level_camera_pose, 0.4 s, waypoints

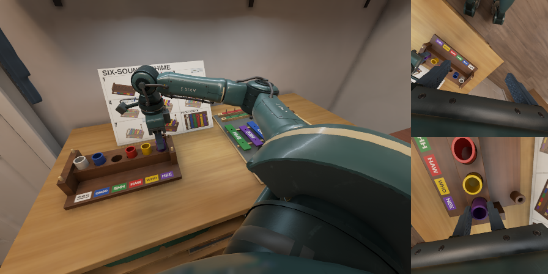R -153 351 415, 0 100 -1, -33 1 95, 30. L -240 73 130, 0 100 0, -67 0 -75, 110. Base. Head -48 38. Camera 442, 0 62 78, 100 0 0
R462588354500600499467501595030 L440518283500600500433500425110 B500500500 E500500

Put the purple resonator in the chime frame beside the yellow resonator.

R462590354500600500468500595024 B501500500 E501500
